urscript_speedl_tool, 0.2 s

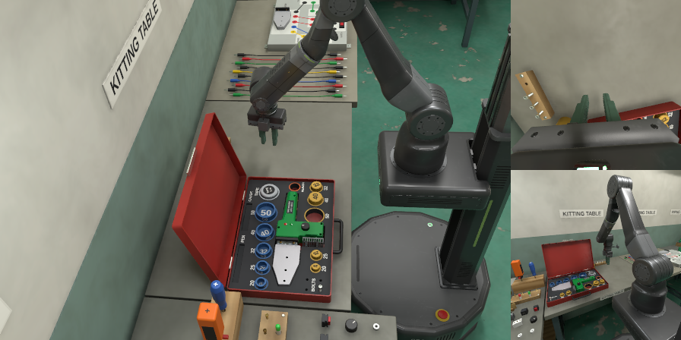R -55 1100 1180, 0 100 -1, 95 0 -30, 26. Base. Camera 1191, -7 72 69, 100 9 0

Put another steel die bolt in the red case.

speedl(in_tool([0.020, -0.240, 0.001, 0.00, 0.00, 0.00]), a=5)
rq_move(194)
set_base([0.000, 0.000, 0.00])
